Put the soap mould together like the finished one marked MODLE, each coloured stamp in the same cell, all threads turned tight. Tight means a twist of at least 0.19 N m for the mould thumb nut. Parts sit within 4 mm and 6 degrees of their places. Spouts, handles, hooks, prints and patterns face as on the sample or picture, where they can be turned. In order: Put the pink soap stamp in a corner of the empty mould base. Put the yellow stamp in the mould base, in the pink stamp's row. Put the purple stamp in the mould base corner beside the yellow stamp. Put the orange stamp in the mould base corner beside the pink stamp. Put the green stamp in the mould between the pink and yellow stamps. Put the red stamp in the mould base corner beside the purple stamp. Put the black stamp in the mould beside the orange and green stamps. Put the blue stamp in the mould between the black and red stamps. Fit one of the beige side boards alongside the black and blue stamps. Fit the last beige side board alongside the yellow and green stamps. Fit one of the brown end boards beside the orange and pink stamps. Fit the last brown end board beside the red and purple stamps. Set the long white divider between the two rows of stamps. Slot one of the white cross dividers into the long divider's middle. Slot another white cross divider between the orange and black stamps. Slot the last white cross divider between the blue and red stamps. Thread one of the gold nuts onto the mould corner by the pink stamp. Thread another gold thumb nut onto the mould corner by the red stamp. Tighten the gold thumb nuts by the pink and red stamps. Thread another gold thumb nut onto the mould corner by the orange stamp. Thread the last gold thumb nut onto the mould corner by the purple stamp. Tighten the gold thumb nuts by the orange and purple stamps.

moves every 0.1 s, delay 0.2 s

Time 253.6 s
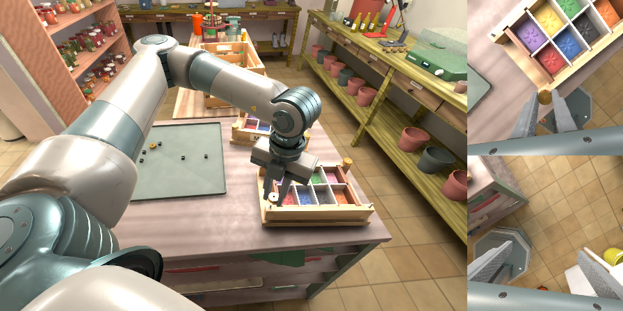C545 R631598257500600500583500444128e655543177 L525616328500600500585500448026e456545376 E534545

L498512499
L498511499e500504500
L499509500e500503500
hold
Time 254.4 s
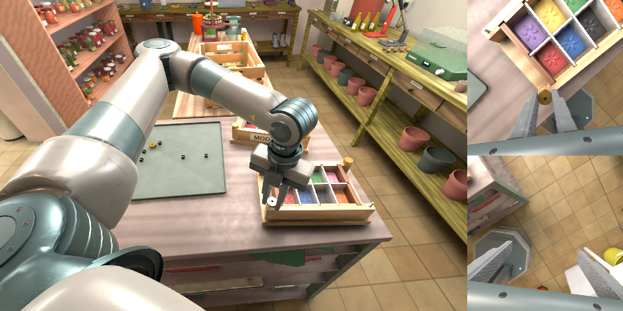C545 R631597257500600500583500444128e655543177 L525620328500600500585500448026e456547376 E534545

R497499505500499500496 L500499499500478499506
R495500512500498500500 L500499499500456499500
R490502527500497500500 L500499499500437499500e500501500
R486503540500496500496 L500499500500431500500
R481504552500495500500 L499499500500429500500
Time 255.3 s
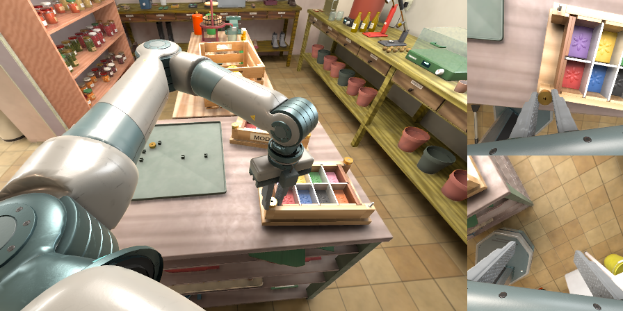C545 R624599279500600499586500450116e658541202 L525620328499600500584500554026e456547376 E534545

R477505565501494500496 L499507499500501500500
R477504565501494499500 L499504500500521500500
R476505565501493499496 L500502500500543500500
R477505564501494499500 L500500500500560500500e500501500
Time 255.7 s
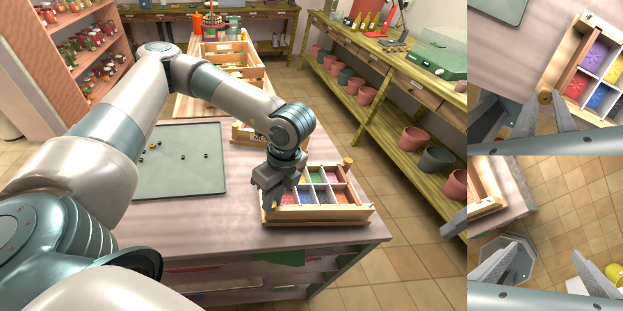C545 R617601300500600499590500456108e655540225 L525623328500600500582500557026e456548376 E534545

R477505565501494500496 L500500500500567500500
R477505565501494500500 L500500500500569500500e500499500
R477505565501493500496 L500500500500570500500
R478505564501493500500 L500500500500570500500e500498500
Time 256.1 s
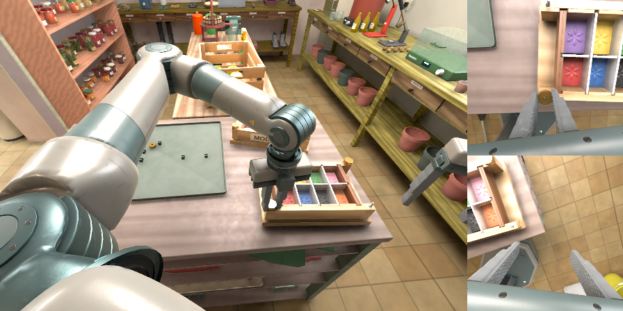C545 R610603319500600499592500462100e648541247 L525623328500600500600500500026e456548376 E534545

R478505564501494500496 L500500500500570500500
R478505564501494500500 L500500500500570500500
R478506564501494499496 L501500499500570500500e501498500
R479509563502494499500 L501500499500570500500
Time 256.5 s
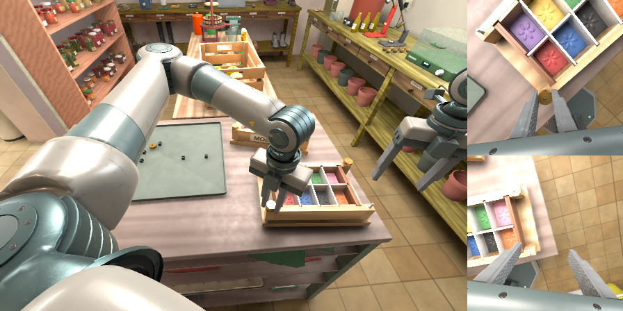C545 R603606341499600499595500469092e637542266 L525624328500600500571500429026e456549376 E534545

R481512559502495499496 L501500499500570500500
R485516548502496500500 L501500499500570500500
R489519536501496500496 L501500499500570500500e500500500
R494519521 L501500499500570500500
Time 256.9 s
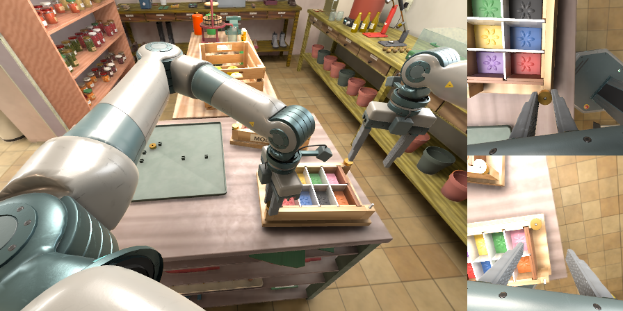C545 R596609361500600499597500475084e622545282 L525624328500600500500500400026e456548376 E534545

R497516510501498499496 L501500499500570500500
R500509503 L501500499500570500500e499498500
R500504500501500500496e498502501 L501500498500570500500
L501500498500570500500
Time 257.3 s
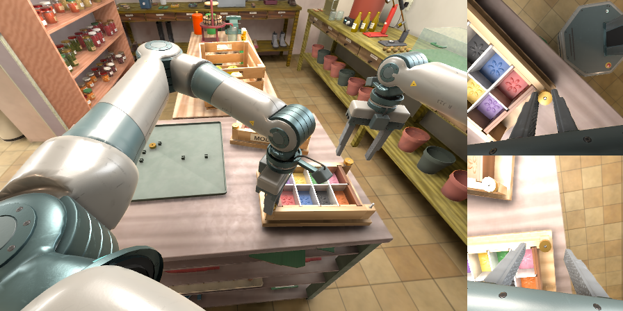C545 R593615369500600499598500478076e617548287 L525623328500600500429500429026e456547376 E534545

R500498499501500500496 L500500498500570500500
L500500498500570500500
R501499498500500500496 L500500498500570500500e500501500
L500500498500569500500
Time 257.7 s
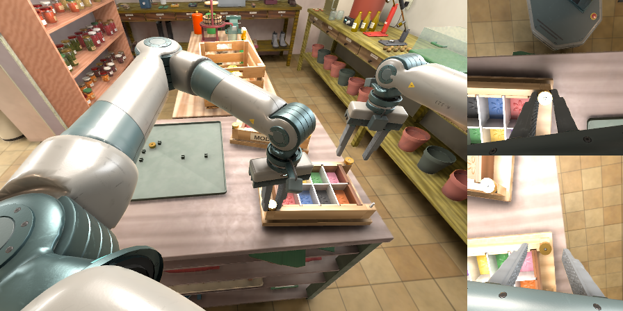C545 R593615369500600500598500478068e617547286 L525623328500600500401500511026e456546376 E534545

R500499498500500500496 L500500498500569500500
L500500498500569500500e500499500
R500499498500500500496 L500500499500569500500
L500500499500569500500
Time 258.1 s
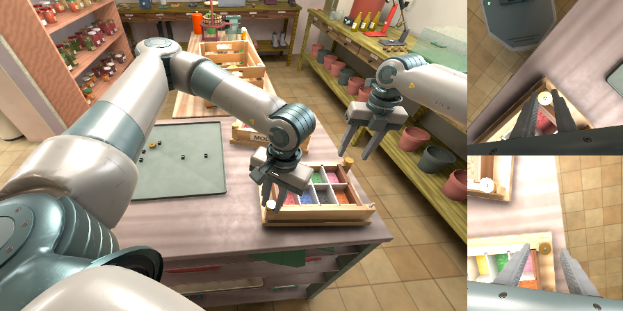C545 R593615369500600500598500478060e617547286 L525623328500600500430500572026e456546376 E534545

R500498499500500500496 L500500499500569500500e500500500
R500499499 L499500499500569500500
R499499499500500500496 L499500499500565500500
L499500499500547500500
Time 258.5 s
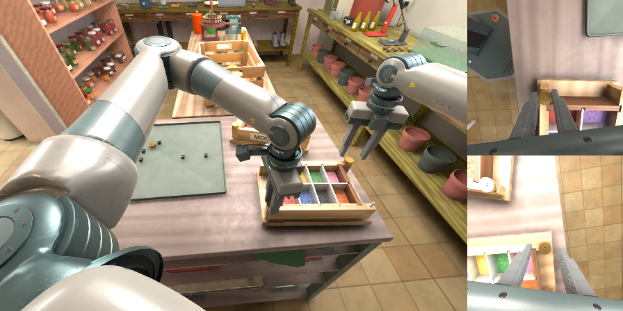C545 R593615369500600500598500478052e616546287 L525622328500600500501500600026e456545376 E534545

R500499499500500500496 L499500499500526500500
hold
R500499498500500500496
hold
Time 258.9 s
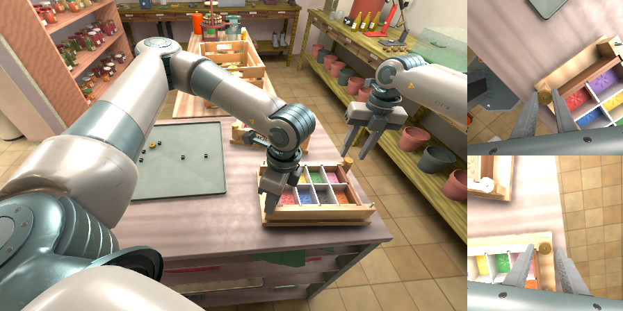C545 R593615369500600500598500478044e616547287 L525623328500600500550500587026e456546376 E534545

hold
hold
R499504499 L499500499500496500510
R499508499501500500500 L499500499500489500508
R499514499 L500500499500470500500e500498500
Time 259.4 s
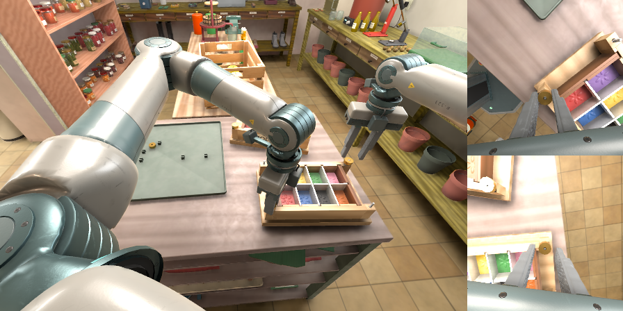C545 R593615369500600499598500478040e616547287 L525623328500600500551500586026e456546376 E534545

R500516499 L500499499500450500500
R500515498 L501499499500435500500
R500512498500496500500 L501499499500429500500
R500507498500477500500 L500499499500428500500e502502499
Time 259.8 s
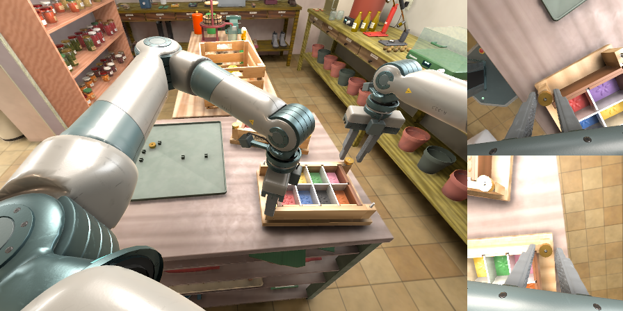C545 R593620369500600500598500478040e617550286 L525623328500600500507500600034e456545376 E534545

R500503499500459500500 L500499499500427500500
R500500499500461500500 L500499499500427500500
R500499499500476500500 L500499498500427500500e500502500
L500499498500427500500
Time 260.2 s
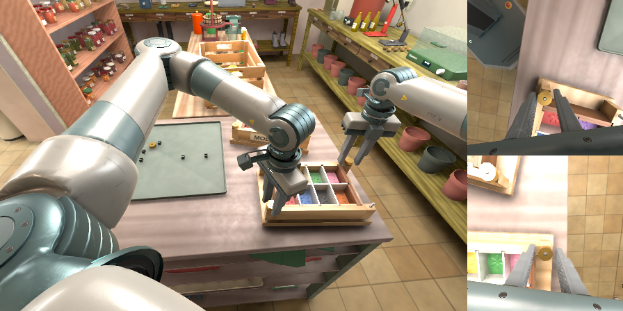C545 R593622369500600500600500505040e617551287 L525623328500600500439500579034e456546376 E534545

L500499498500427500500
L500499499500427500500e500501500
L500499499500427500500
L500499499500426500500
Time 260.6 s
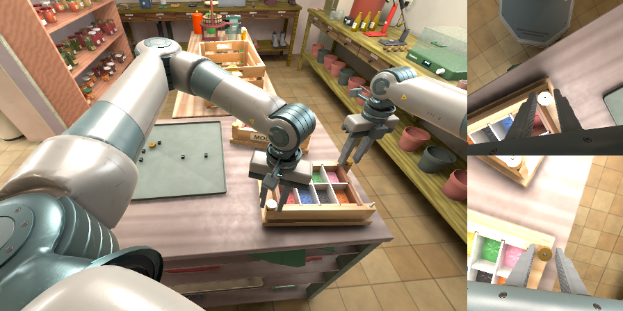C545 R593622369500600500598500519040e617551287 L525622328500600500400500509034e456546376 E534545

L500499499500426500500e500502500
L500499499500427500500
L500499499500427500500
L500499498500427500500e500501500
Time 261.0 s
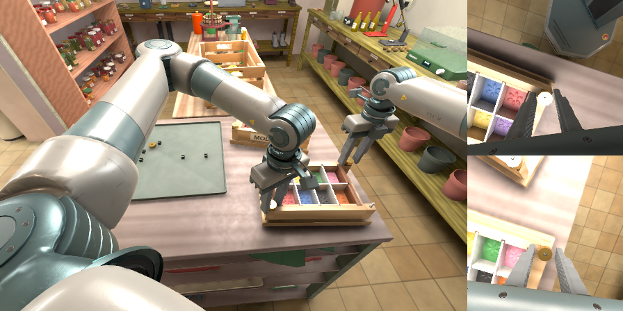C545 R593622369500600500598500519040e617551287 L525623328500600500427500432034e456547376 E534545

L500499498500427500500
L500498498501427500500
R500499498 L500499499501427500500
L500499499501427500500e501502500
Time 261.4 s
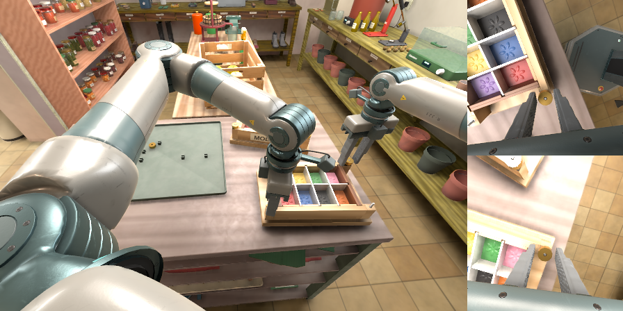C545 R593622369500600500598500518040e617551287 L525623328500600500501500400034e456547376 E534545

L500499499500426500500
L500499499500426500500e499499500
L500499498500427500500
L500499498500427500500
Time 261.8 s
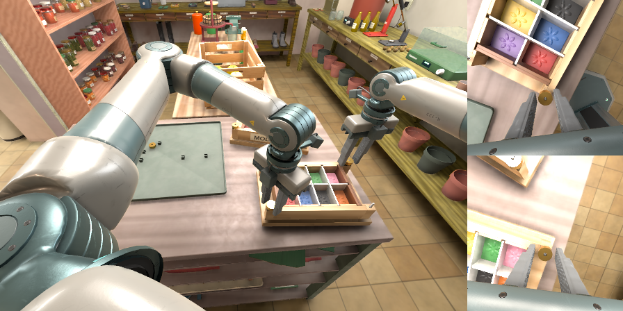C545 R593622369500600500598500518040e617551287 L525623328500600500581500442034e456548376 E534545

L500498498501427500500
L500499499501427500500e499502501
L500499499501431500500
L500499499500450500500
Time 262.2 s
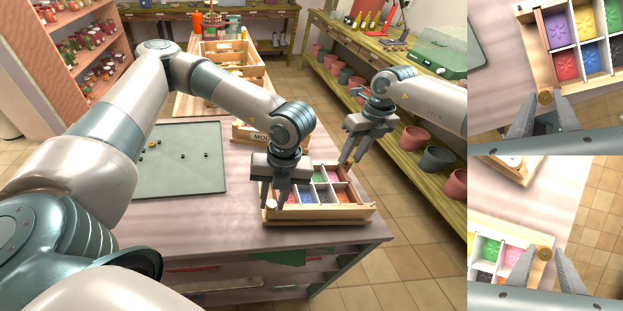C545 R593621369500600500598500518040e617550287 L525621327500600500599500511034e456547376 E534545

L500499499500472500500
hold
R500499499501500500496 L500499499500497500496
hold
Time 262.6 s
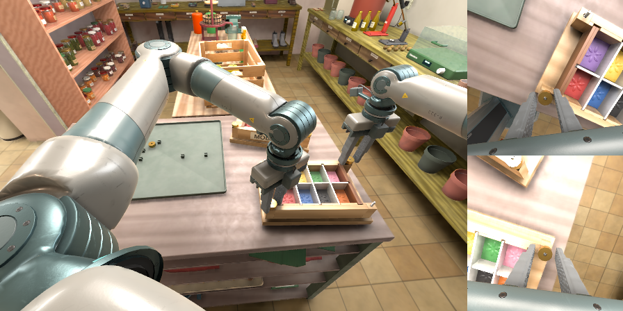C545 R593621369500600500598500518040e617550287 L525621328500600500580500560034e456547376 E534545

R500499498500500500496 L500499498500500500496
R500499498 L501499498500501500496
R500499498500500500496 L500499499500501500496
L500499499500500500496
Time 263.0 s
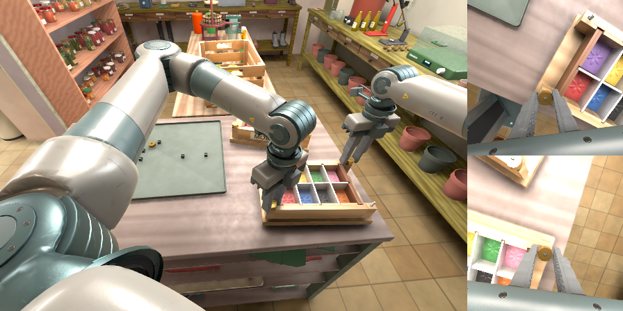C545 R593621369500600500598500518032e617550287 L525621328500600500579500561027e456547376 E534545

R500499498500500500496
hold
R500499499500500500496
hold
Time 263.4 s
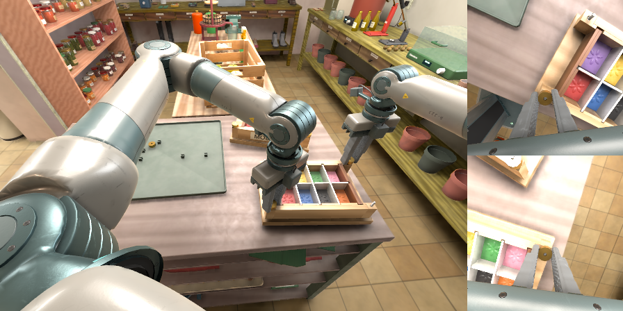C545 R593621369500600500598500518026e617550287 L525621328500600500579500561026e456547376 E534545

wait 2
R500499499500521500500 L500499499500522500500
R500499499500543500500 L500499499500544500500
R500499499500561500500 L500499499500562500500e502500499
R499499499500567500500 L500499498500567500500
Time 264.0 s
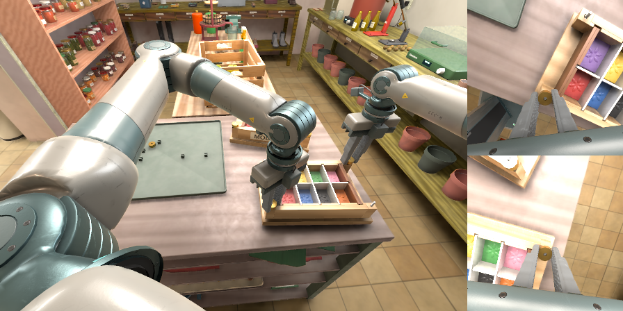C545 R593621369500600500600500491025e617550287 L525621328500600500593500537026e456548376 E534545

R499499499500569500500 L500499498500569500500
R499499499500569500500 L500499498500569500500e500499500
R499499499500569500500 L500499498500569500500
R499499499500569500500 L500499498500569500500
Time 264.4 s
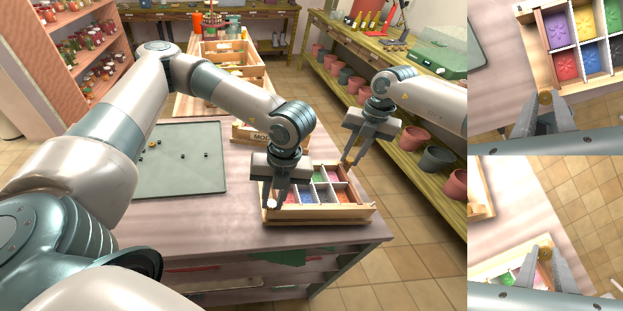C545 R593621369500600500565500424025e617550287 L525621328500600500592500461026e456547376 E534545

R499499499500569500500 L500499498500569500500e501501500
R499499499500569500500 L500499499500569500500
R499499499500569500500 L500499499500569500500
R499499499501569500500 L500499499500569500500e500500500
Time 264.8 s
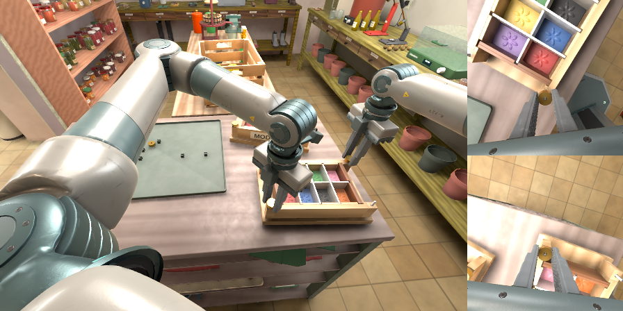C545 R593621369500600500492500400025e617550287 L525622328500600500538500407026e456547376 E534545

R499499499501569500500 L500499499500569500500
R499499499501569500500 L500499499500569500500
R499499500501569500500 L500499499500569500500e500500500
R499499500500569500500 L500499499500569500500
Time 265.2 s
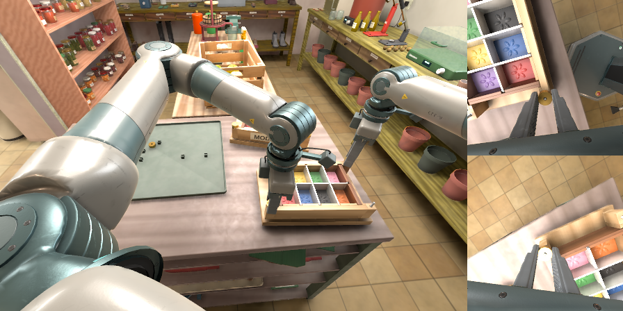C545 R593622369500600500430500428025e617550287 L525622328500600500470500404026e456548376 E534545

R499499500500569500500 L500499499500569500500
R499499500500569500500 L500499499500569500500e500498500
R499499500501569500500 L500499499500569500500
R499499500501569500500 L500499499500570500500
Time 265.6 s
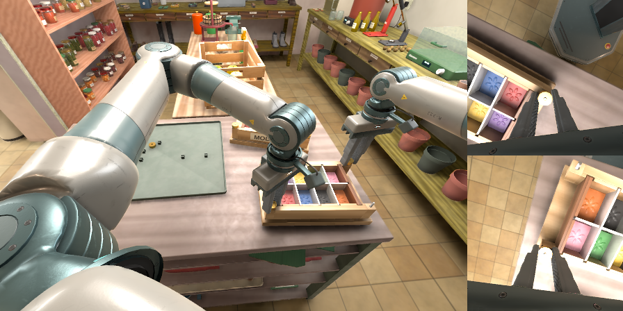C545 R593622369500600499400500508025e617550287 L525622328500600500407500462026e456548376 E534545

R500499500501568500500 L500499499500570500500
R500499500500568500500 L500499499500569500500e500498500
R500499500500569500500 L500499499500569500500
R500499500500569500500 L500499499500569500500
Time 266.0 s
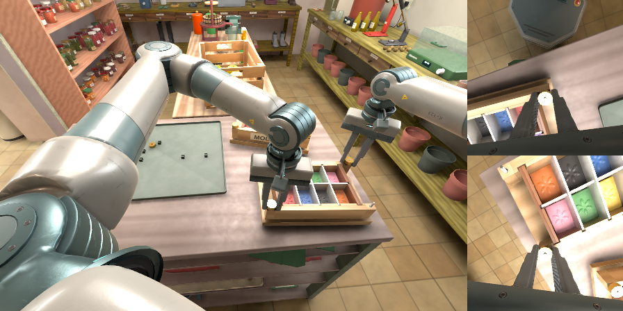C545 R593622369500600500428500569025e617550287 L525622328500600500405500530026e456548376 E534545

R500499500500569500500 L500499499500569500500
R500499499500569500500 L500499499500569500500e502500499
R500499499500569500500 L500499499500569500500
R500499499500569500500 L500499499500569500500
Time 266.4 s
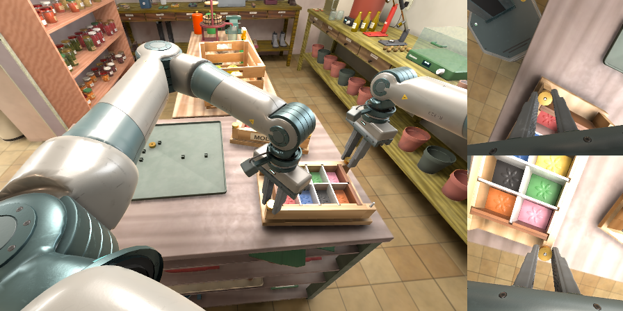C545 R593622369500600500508500600025e617549287 L525622328500600500463500593026e456547376 E534545

R500499499500569500500 L500499499500569500500e502500499
R500499499500566500500 L500499499500566500500
R500499499500547500500 L500499499500548500500
R500499499500526500500
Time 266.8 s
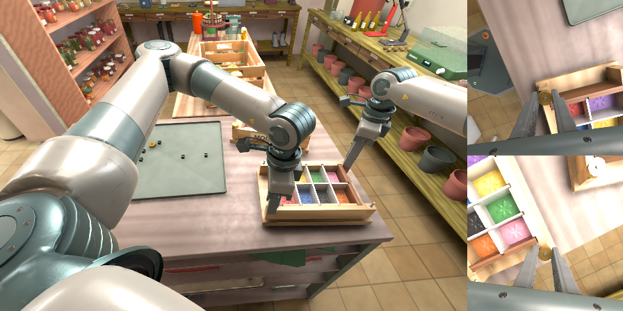C545 R593622369500600500569500572025e617548286 L525622328500600500530500595026e456547376 E534545

hold
hold
hold
hold
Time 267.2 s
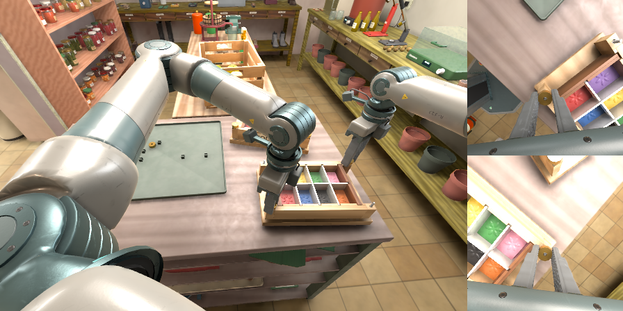C545 R593622369500600500583500555025e617548287 L525622328500600500551500586026e456547376 E534545

R500499499500497500510 L501499499500497500510
R500499499500490500509 L501499499500490500508
R500499498500471500500 L501499499500471500500
R500499498500450500500 L500500498500450500500e500500500
R500499498500435500500e497500502 L499499498500435500500
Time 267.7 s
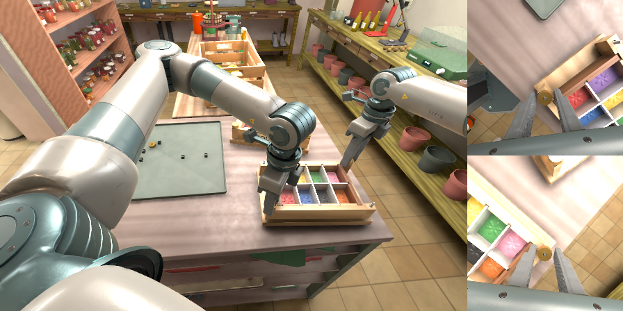C545 R593622369500600500580500560034e617548287 L525622328500600500545500589034e456547376 E534545

R500499498500429500500 L499499498501429500500
R500499499500428500500 L500499499500428500500
R499498499501427500500 L500499499500427500500e500501500
R500498499501427500500 L500500499500427500500
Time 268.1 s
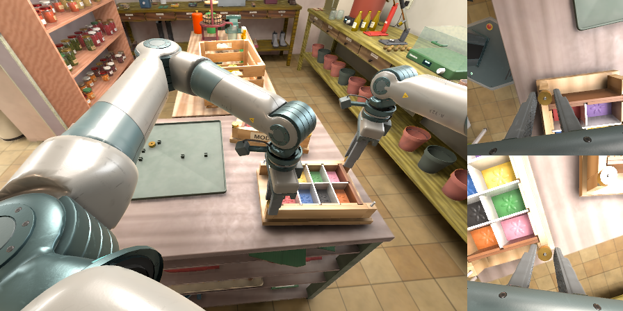C545 R593621369500600500522500598034e617547287 L525621328500600500477500597034e456546376 E534545

R500499498501427500500 L500499499500427500500
R500499498500427500500 L500499498500427500500e500501500
R500499498500427500500 L500499498500427500500
R500499499500426500500 L500499499500426500500
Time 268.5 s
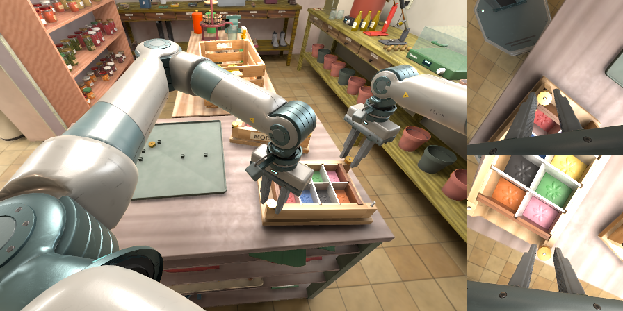C545 R593621369500600500443500582034e617548286 L525622328500600500413500549034e456547376 E534545

R500499499500426500500 L500499499500426500500e500501500
R500499499501427500500 L500499499500427500500
R500499499501427500500 L500499499500427500500
R500499498501427500500 L500500498500427500500e500501500
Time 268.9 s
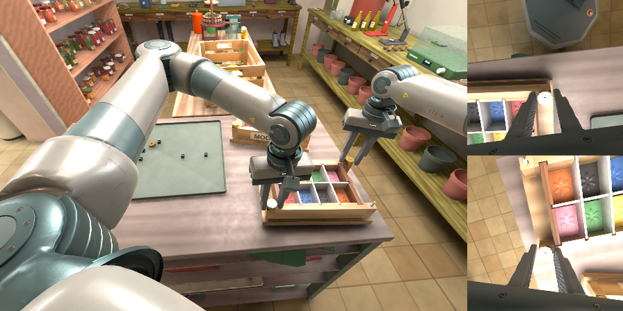C545 R593621369500600500401500512034e617549287 L525622328500600500405500467034e456547376 E534545

R500499498500427500500 L500499499501427500500
R500499498500427500500 L500499499501427500500
R500499499500427500500 L500499498501427500500e499501501
R500499499500427500500 L500499498500427500500
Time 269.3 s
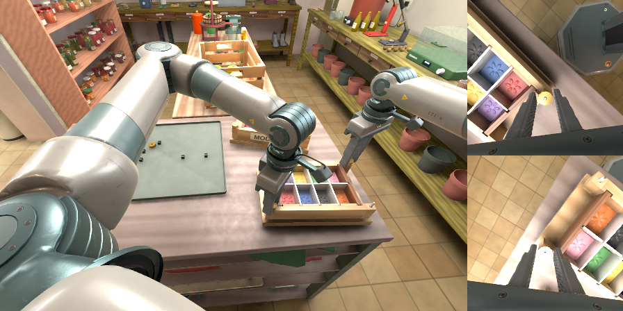C545 R593622369500600500424500435034e617550287 L525622328500600500460500408034e456548376 E534545

R500499499501427500500 L500499498500427500500
R500498499501427500500 L501499499500426500500e500500500
R500498498500426500500 L500499499501426500500
R500499498500426499500 L500499499501427500500
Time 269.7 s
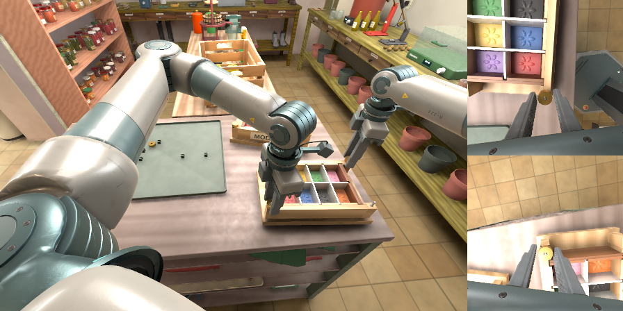C545 R593621369500600500507500400034e617550286 L525621327500600500550500414034e456547376 E534545

R500499498500427499500 L500499499501427500500
R500499498500427500500 L500499499500427499500e498501500
R500499499500427500500 L500499499500427499500
R500499499500427500500 L500499498500427500500
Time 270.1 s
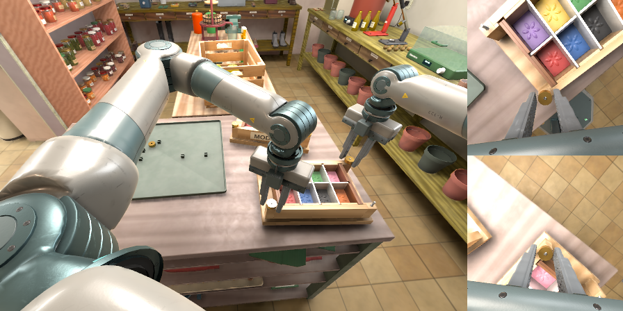C545 R593621369500600500572500431034e617550286 L525621328500600500595500469034e456548376 E534545

R500499498500431500500 L500499498500430500500
R500499498500450500500 L500499499500450500500
R500499498500472500500 L500499499500472500500e502499499
hold
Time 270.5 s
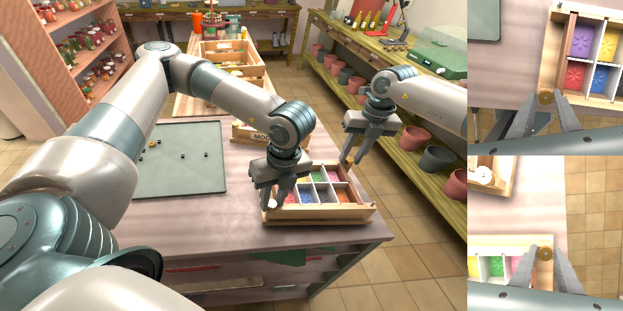C545 R593621369500600500600500504034e617551287 L525621328500600500588500548034e456548376 E534545

R500499499500498500496 L500499498500497500496
hold
R500500499500500500496 L500500499500500500496
L500499499500501500496
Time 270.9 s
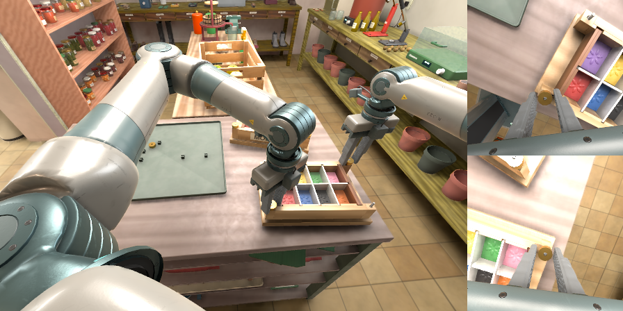C545 R593622369500600500598500520030e617551287 L525622328500600500579500561030e456549376 E534545

R500499498501500500496 L500499499500501500496
L500499499500500500496
L500499499500500500496
hold
